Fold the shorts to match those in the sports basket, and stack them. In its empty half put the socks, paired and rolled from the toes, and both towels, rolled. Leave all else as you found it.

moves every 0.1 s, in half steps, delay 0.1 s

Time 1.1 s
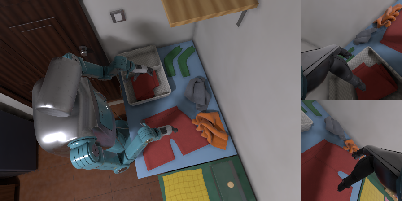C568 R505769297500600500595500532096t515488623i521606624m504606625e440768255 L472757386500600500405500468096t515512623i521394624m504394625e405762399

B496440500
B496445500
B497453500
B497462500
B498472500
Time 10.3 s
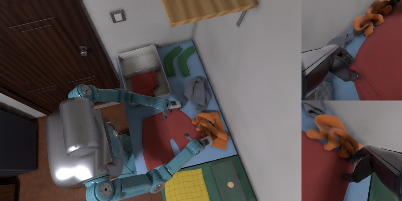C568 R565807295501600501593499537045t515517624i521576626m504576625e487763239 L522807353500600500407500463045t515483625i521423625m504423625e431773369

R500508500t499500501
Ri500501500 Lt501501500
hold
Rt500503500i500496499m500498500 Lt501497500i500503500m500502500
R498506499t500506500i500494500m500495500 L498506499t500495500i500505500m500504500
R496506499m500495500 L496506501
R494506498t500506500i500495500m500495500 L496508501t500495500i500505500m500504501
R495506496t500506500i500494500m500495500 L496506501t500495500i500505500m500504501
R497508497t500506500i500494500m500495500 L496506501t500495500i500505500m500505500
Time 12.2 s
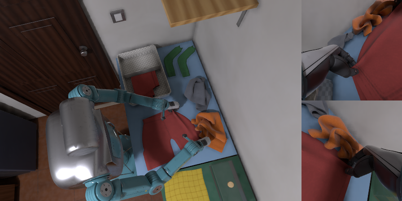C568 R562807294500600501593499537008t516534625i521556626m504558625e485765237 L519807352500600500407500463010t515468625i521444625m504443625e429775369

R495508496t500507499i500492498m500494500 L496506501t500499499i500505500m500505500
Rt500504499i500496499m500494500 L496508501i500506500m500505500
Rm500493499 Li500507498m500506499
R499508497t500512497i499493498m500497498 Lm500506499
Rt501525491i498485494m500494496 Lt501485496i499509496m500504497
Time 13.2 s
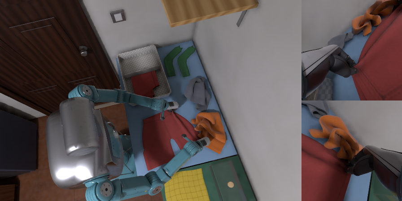C568 R562807294500600501593499537000t516536626i522550626m505551625e485766237 L518807352500600500407500463001t515466625i521451625m508449625e428775369

Li497523488
hold
R497504497 L500504500
R495496496e500500487 L498500499
R491486495499500497500e500502481 L494492498501500498500
R487472494501502496500 L490484497501500496500
R483466493501502496500 L490478497504500495500
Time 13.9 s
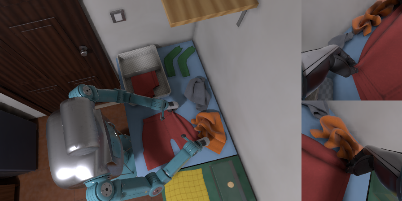C568 R560805293501600500593499537000t515536626i521550626m505551625e484767234 L518806352501600500407501463001t516466625i522450625m509449626e428775370

R485464493501500496500 L490476497
R487464494501500496500 L490476497501500496500
R485464493501500496500 L492476498501500496500
R485468495501500496500 L492478498501500496500
R489476496 L495484496
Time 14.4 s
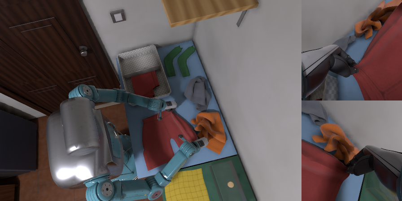C568 R556796291505600502593495536000t515536626i521550626m505551625e483768230 L515800351505600502407505463001t516466625i522450625m509449626e427776370

R495484496 L496490499501500498500
R498492499500500500500
hold
hold
hold
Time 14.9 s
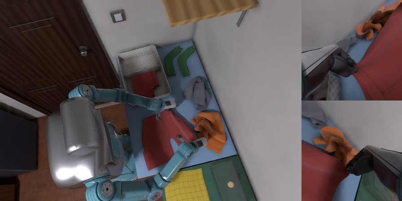C568 R555793291506600502593494536000t515536626i521550626m505551625e483768229 L515798351506600502407507463001t516466625i522450625m509449626e426776370

hold
R508506502
R517510506
R525516508499500502500
R530522510499500504500
R532526510
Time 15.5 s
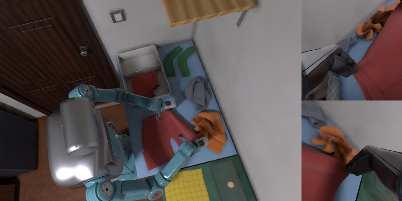C568 R558795292505600502593495536000t515537626i521550626m505551625e485767231 L515798351506600502407506463001t516466625i522450625m509449626e426776370

R532528512499500502500 L500500500
R530530510499500504500
R527530509499500504500
R523526505499500502500
R516520503497500501500
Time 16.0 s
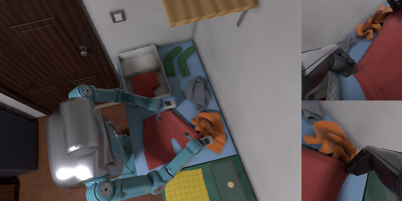C568 R566802295501600501593499536000t516536626i522550626m505551625e488762238 L515798351506600502407507463001t516466625i522450626m509449626e426776370

R509512499
hold
hold
R503500497
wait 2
R500500500500500500500
hold
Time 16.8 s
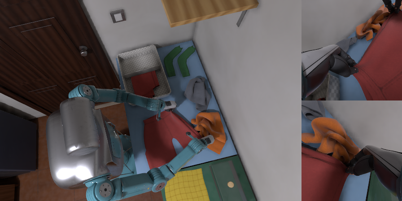C568 R568805296500600500593500537000t516536626i522550626m505551625e489761241 L515798350506600502407507463001t516466625i522450626m509449626e427776370

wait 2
Rt504538481i497477488
Rt502524489i498490495m500499497
Rt500500497i500509500m499513500
Rt500484499i500522500m500517501
Rt500480500i500522500m500522501
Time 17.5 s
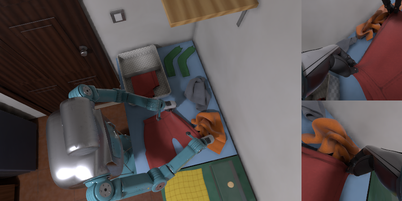C568 R567805297500600500593500537001t515538624i521553626m504554624e489761241 L515798351506600502407507463001t516466625i522450626m509449626e427776370

Rt499481500i500518499m500514500
Rt500492500i500507499m500507500
Ri500501500
Rt500501500
hold
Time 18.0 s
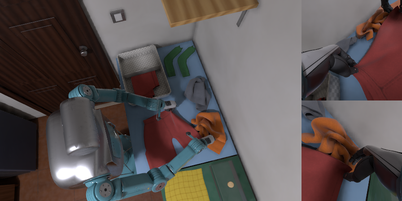C568 R568805296500600500593500537040t515519624i521574626m504575625e489761241 L515798351506600502407506463001t516466625i522450626m509449626e426776370

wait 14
R499492497
R498482493
R494472492
R489468490
R478470489
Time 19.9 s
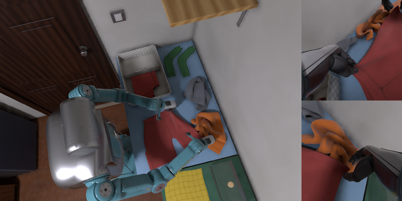C568 R567802295500600500593500537040t515519624i521574626m504575625e489761239 L515798351506600502407506463001t516466625i522450626m509449626e426776370

R473476487500500500500
R475484488
R480490489
R487496496
hold
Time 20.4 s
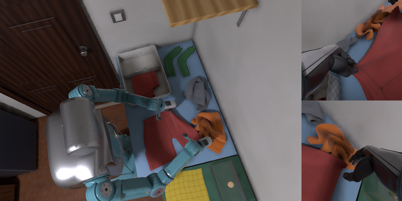C568 R561796292500600500593499537040t515519624i521574626m504575625e487764234 L515798351506600502407506463001t516466625i522450626m509449626e426776370

hold
hold
R489502501500498500500
R476506503500496500500
R463516505499494502500
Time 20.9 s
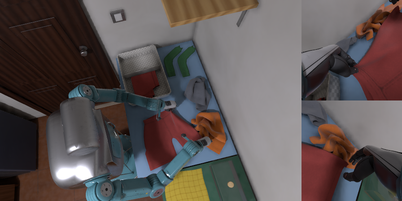C568 R558796292500600500593500538040t515519624i521574626m504575625e486766233 L515798351506600502407506463001t516466625i522450626m509449626e426776370

R458522506499492502500
R463530505500494500500
R474536502
R483536501
R491530501
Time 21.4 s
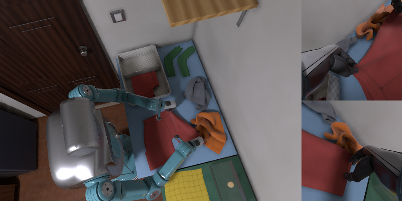C568 R550804293500600500591500541040t515519624i521574626m504575625e480771230 L515798351506600502407506463001t516466625i522450626m509449626e426776370

R496518501
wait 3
R500500500
R500502500
hold
R500502500
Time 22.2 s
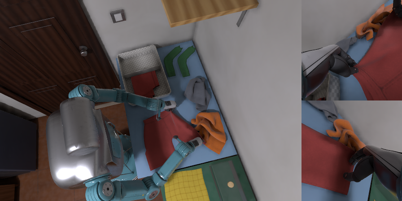C568 R549807293500600500591500541040t515519624i521574626m504575625e479772230 L515798351506600502407506463001t516466625i522450626m509449626e426776370

R500502500
R500504500
R498504499
R492502498
R489502494
